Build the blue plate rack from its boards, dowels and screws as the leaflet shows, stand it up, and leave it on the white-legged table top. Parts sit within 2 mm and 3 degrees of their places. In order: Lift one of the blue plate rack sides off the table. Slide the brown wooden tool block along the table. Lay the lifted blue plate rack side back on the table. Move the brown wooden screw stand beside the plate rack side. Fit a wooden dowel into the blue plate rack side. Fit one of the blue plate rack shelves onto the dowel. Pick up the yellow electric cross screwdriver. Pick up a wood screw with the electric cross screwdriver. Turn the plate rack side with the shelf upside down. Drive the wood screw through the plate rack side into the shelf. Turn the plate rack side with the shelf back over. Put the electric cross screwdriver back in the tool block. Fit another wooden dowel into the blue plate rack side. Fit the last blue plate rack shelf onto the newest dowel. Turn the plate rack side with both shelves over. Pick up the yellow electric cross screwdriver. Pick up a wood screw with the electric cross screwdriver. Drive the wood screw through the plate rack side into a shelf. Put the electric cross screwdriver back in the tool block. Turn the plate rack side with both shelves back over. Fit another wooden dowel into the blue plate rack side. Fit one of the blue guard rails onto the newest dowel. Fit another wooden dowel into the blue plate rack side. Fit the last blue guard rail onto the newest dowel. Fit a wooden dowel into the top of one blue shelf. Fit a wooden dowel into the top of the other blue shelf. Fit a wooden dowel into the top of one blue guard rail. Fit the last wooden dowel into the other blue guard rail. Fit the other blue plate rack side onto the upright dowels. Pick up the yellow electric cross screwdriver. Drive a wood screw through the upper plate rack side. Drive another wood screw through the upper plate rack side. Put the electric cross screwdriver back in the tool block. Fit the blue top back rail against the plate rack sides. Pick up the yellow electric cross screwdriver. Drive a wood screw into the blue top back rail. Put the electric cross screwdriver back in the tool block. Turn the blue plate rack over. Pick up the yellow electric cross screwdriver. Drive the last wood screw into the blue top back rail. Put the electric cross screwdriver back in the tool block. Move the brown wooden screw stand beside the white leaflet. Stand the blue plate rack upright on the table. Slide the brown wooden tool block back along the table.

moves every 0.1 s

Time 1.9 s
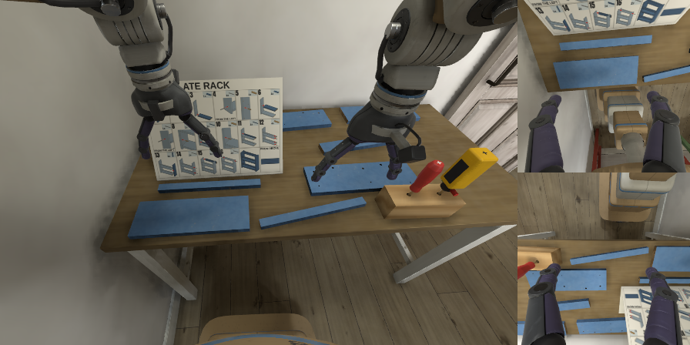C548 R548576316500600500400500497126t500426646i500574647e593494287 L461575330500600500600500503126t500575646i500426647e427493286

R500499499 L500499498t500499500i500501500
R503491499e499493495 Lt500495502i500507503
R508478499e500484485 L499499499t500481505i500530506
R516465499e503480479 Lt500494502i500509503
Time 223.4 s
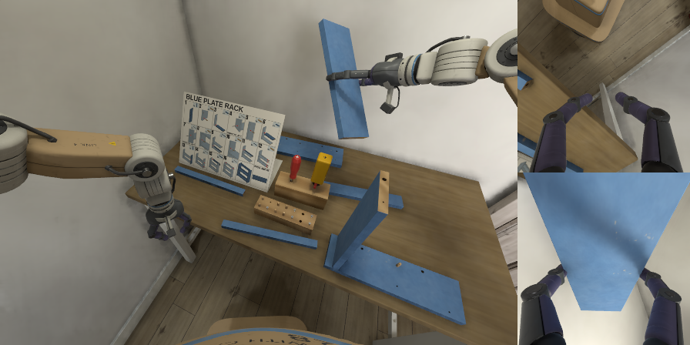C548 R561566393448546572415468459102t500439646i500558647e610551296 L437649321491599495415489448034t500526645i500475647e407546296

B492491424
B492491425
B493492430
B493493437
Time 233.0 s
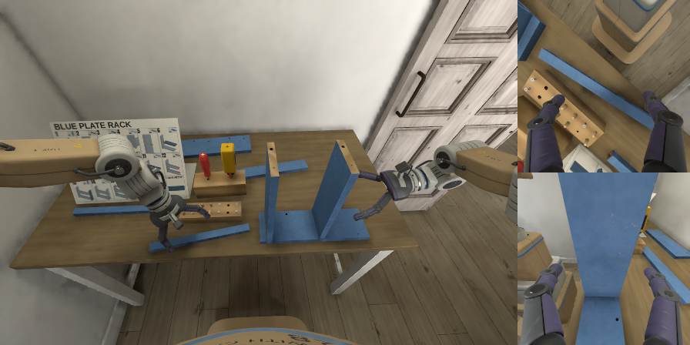C548 R566621337405532496496500600126t500428646i500571647e608562292 L451646321527596496434515427123t500569647i500430647e397549293

L525492497496483477500
L525492498495483477500t500501499
L525492498493485477500
L526492497492486477500e491519487
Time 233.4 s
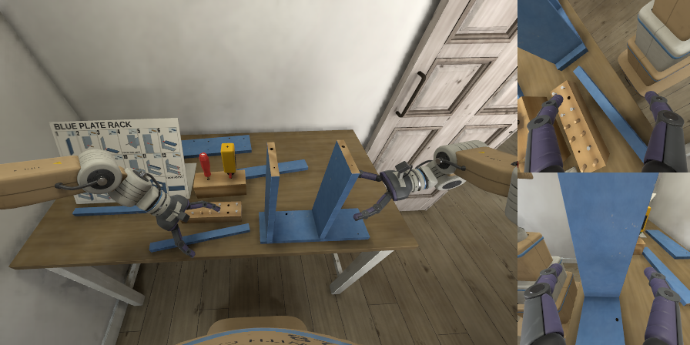C548 R566621337405532496496500600126t500428646i500571647e609562292 L463642321557582498461525412126t500571646i500429647e390557286

L526493497492486477500e494520488
R499498498 L527493498490486477500
L527493498489488476500
L526493497489489476500
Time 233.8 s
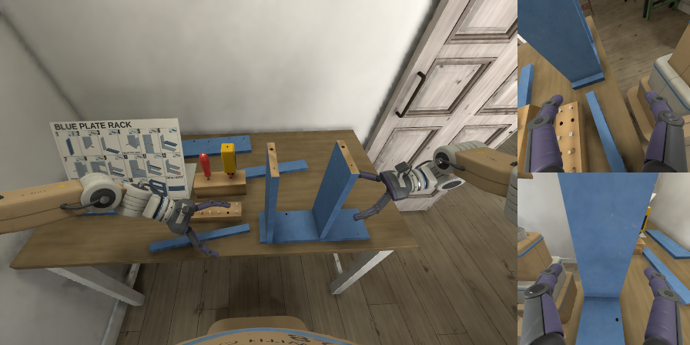C548 R566621337405532496496500600126t500428646i500571647e608562292 L475639320581558500486520403126t500571646i500429647e388566281

L526493497488490477500
L527494497487491477500
L523495498489493479500
L518495498491495484500
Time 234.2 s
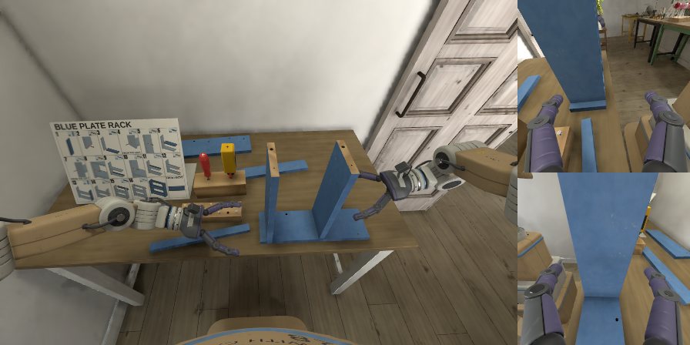C548 R566621337405532496496500600126t500428646i500571647e608562292 L486636320595531503502503400126t500571646i500429647e393578277

L510496498495497491500
L503498498
L500499498500500499500
hold
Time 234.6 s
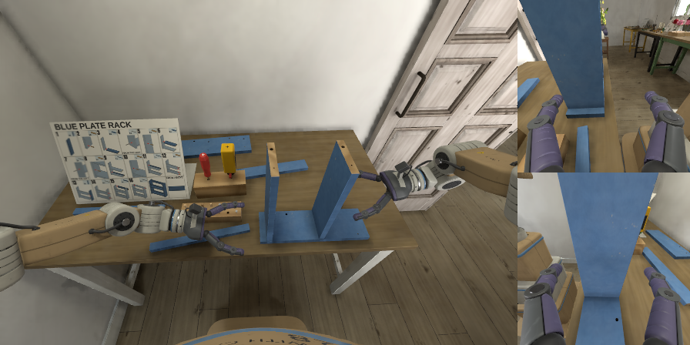C548 R566621337405532496496500600126t500428646i500571647e608562292 L488636320597526503503500400126t500571646i500429647e395582276

hold
hold
hold
R499498499
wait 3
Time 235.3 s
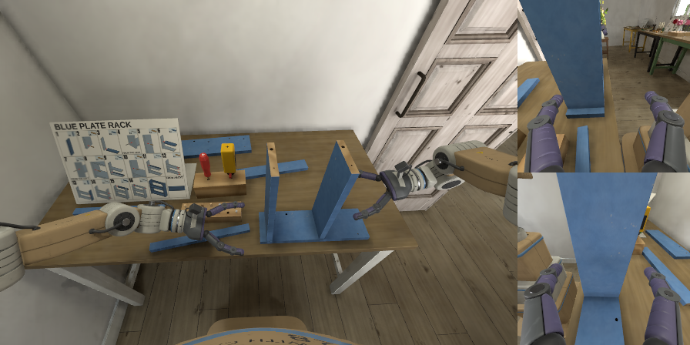C548 R566621338405532496496500600126t500428646i500571647e608563292 L488636320597526503503500400126t500571646i500429647e395582276

B503498500
B510493500
B520486501
B527482502
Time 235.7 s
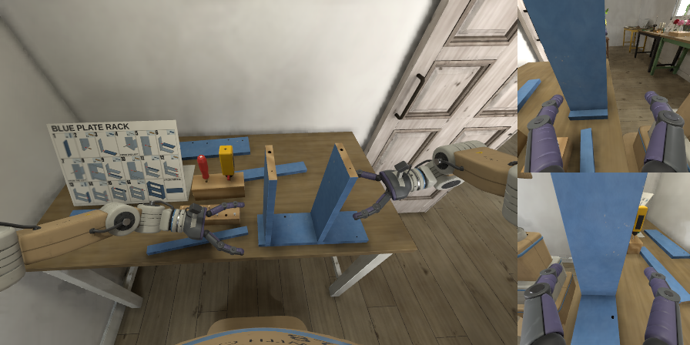C548 R566621338405532496496500600126t500428646i500571647e609563296 L488636320597526503503500400126t500571646i500429647e397582279

R502501501 B528481503
B524484502
R499497495500500500500 B515490501
hold
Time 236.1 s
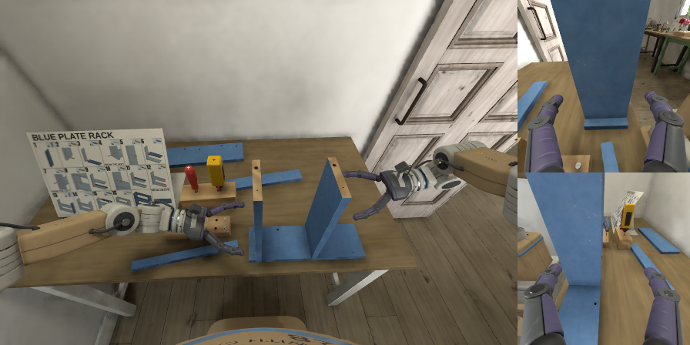C549 R565622337405532496496500600126t500428646i500571647e607562291 L488636319596526503503500400126t500571646i500429647e394582274

hold
hold
hold
hold
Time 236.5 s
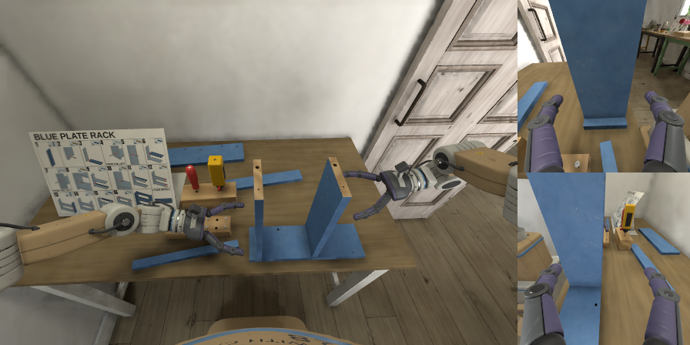C548 R566621338405532496496500600126t500428646i500571647e608563293 L488636320597526503503500400126t500571646i500429647e395582276

hold
hold
hold
R489512483500500502500 L501498499
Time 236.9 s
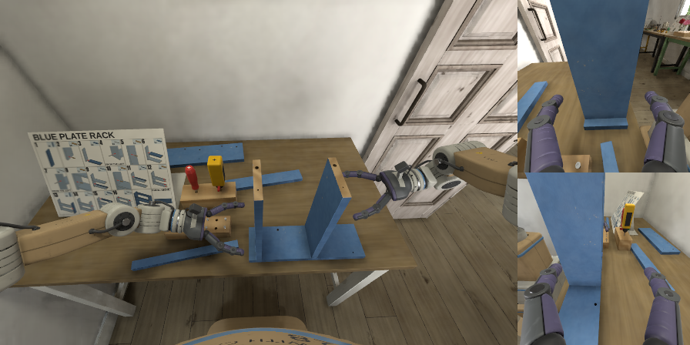C548 R566622337405532496496500600126t500428646i500571647e608563293 L488636320597526503503500400126t500571646i500429647e395582276

R480526468500500503500 L502499499
R478530462500501504500
R480527465501501504500
R486517477
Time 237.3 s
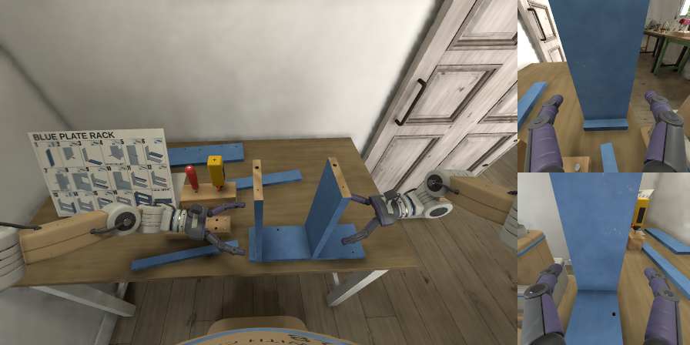C548 R557634324404526497497500600126t500428646i500571647e611574284 L489636320597526503503500400126t500571646i500429647e395582276

R495504491
hold
R499498498
hold
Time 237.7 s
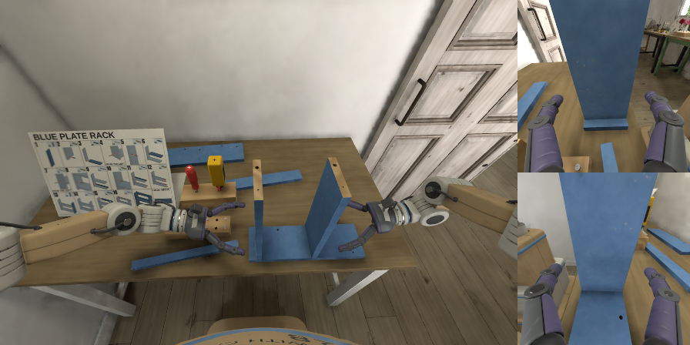C548 R556636322404526497497500600126t500428646i500571647e611575283 L489636320597526503503500400126t500571646i500429647e395582276

hold
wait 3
R498498499
hold
hold
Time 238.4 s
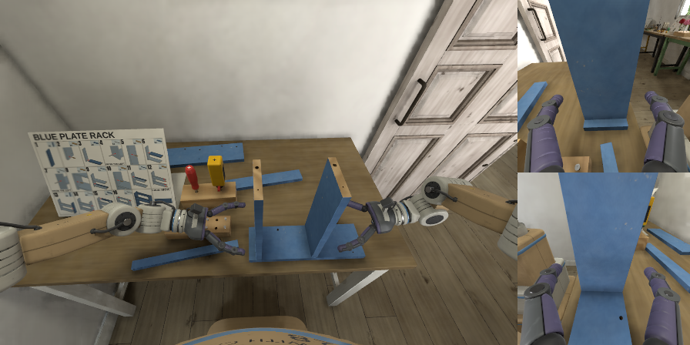C548 R556636322404526497497500600126t500428646i500571647e611575283 L489636320597526503503500400126t500571646i500429647e395582276

hold
R490500498 L507501499
R481503498499500500500 L515504499
R479504497 L517504499
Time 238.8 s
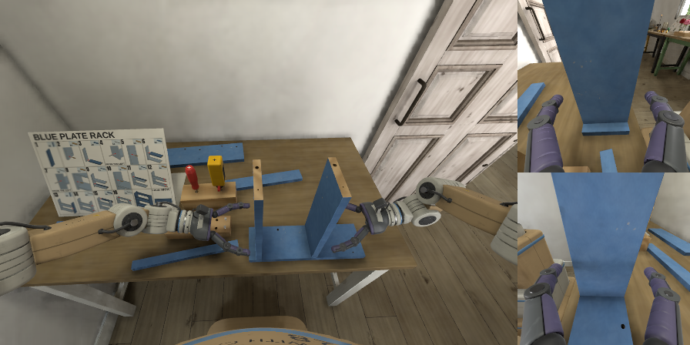C548 R551637322404526496496501600126t500428646i500571647e610577283 L493637320597526503503500400126t500571646i500429647e398583277

R481502498 L515503499
R483502498 L513502499500499500500
R485501498 L511501499
R492500498 L506500499
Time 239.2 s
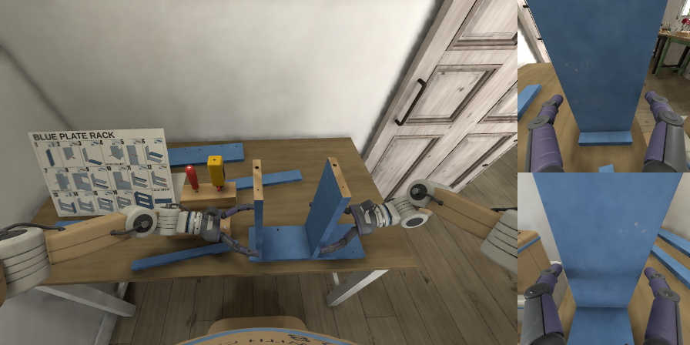C548 R545638322403526496496501600126t500428646i500571647e608580282 L498639320597526504504500400126t500571646i500429647e402585278

hold
R499498498
hold
hold
Rt500506500i500495500 Lt500494500i500505500
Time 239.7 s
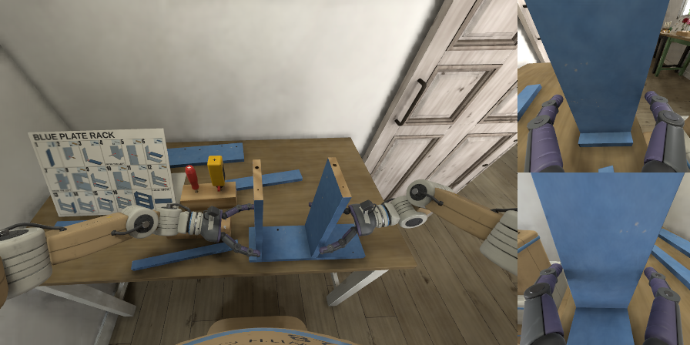C548 R544639322404526497497501600125t500428646i500571647e608581282 L499639320597526504504500400125t500571646i500429647e402585278

hold
Rt500505500i500496500 Lt500495500i500504500
Rt500503500i500496500 Lt500497500i500504500
Ri500496500 Li500504500
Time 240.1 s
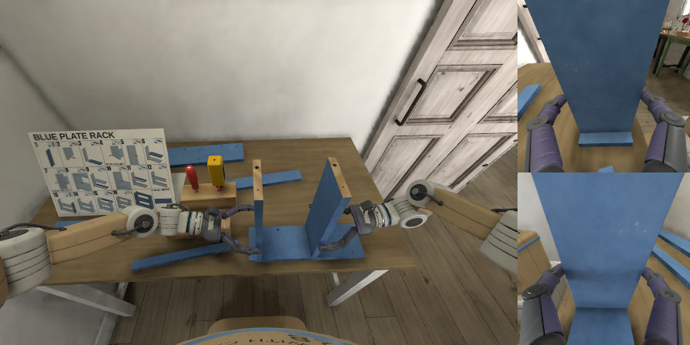C548 R544639322404526497497501600113t500435646i500565647e608581282 L499639320597526504504500400113t500564646i500435647e402585278

Rt500502500i500496500 Lt500498500i500504500
Rt500503500i500496500 Lt500498500i500504500
Rt500503500i500496500 Lt500497500i500499500
Rt500506501i500490501 Lt500501500i500501500
Rt500523502i500464500 Lt500485502i500526502
Rt500540499i500441491 Lt500467501i500551496
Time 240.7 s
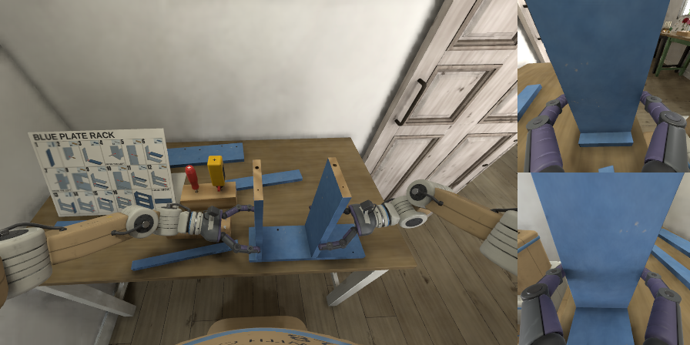C548 R544639322404526497497501600103t500439646i500559647e608581281 L499639320597526504504500400104t500561646i500440647e402585278

Rt500545496i500435486 Lt500455496i500567486
Rt500547495i500434484 Lt500455496
Lt500454494i500566484
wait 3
R498482498 L500482499
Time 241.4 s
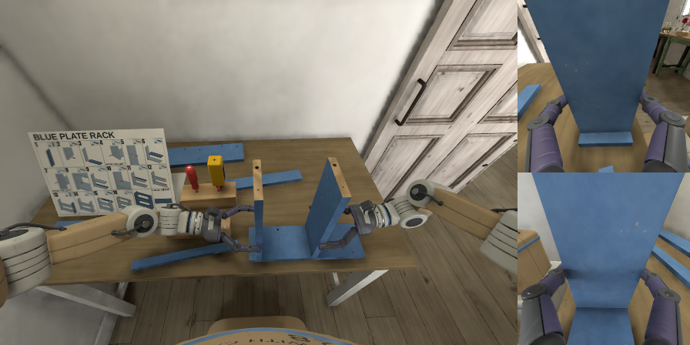C548 R544639322404526496496501600102t500440646i500559647e608580282 L499639320597526504504500400103t500559646i500440647e402585278

R498467499501500501500 L499467500501500500500
R499467504507500501500 L499468505506500499500
R499480508511500501500 L499481509511500500500
R498487512513500501500 L499487513514500500500
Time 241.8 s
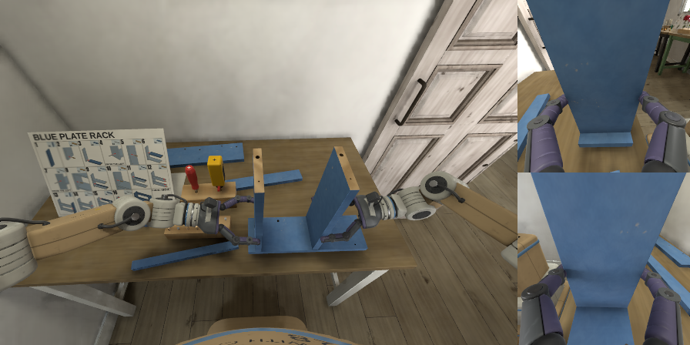C548 R544629324404526499497493600102t500440646i500559647e614580277 L498629322596526506504508400103t500560646i500440647e398582278

R498486515516499501500 L498488515516500500500
R498486519522499501500 L498489519521500500500
R498487524528500501500 L499489524528500501500
R498487526532500502500 L499489527532500501500e508495509
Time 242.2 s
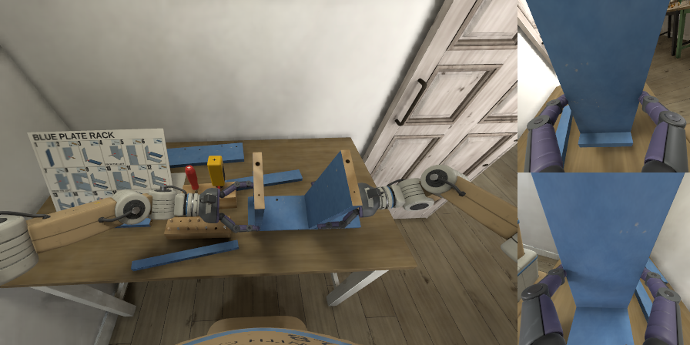C548 R544625331403525504496467594102t500440646i500559647e613578278 L498625330596524512504533406103t500560646i500440647e399580280

R498488526534500502500 L498488526533500501500e509496509
R497488524534500501500 L498489524533500501500e510498507
R498488522534501501500 L499489521534500501500e512501506
R498487518534501501500 L499489518534500501500e512502505
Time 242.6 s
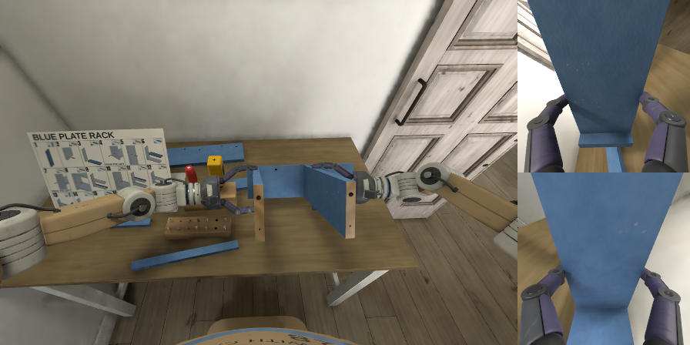C548 R544621343403517515497425566102t500439646i500558647e611577281 L498621341596517523503575434102t500560646i500441647e402579282

R498487514534500501500 L499489514534500501500
R498487510535500502500 L499489510534499502500
R498487507534500502500 L499489506533499502500
R499487502533501501500 L499488501533500501500
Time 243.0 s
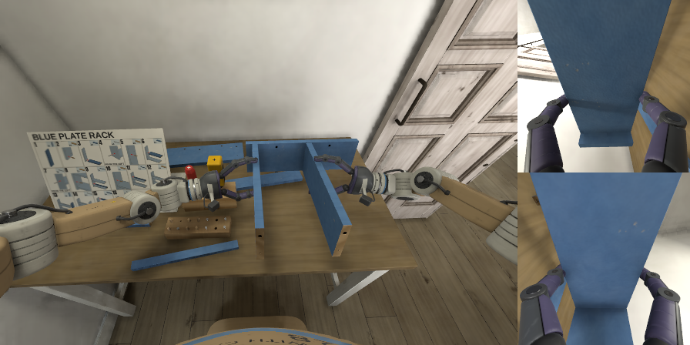C548 R543616350402504521499401514102t500438646i500557647e609578282 L498616348596503529501599486103t500560646i500441647e406581283

R499487497534501501500 L499488498534500501500
R499487492534500502500 L500488493534500502500
R500486489534500502500 L500488489534499502500
R499486485534500501500 L500488485534500501500
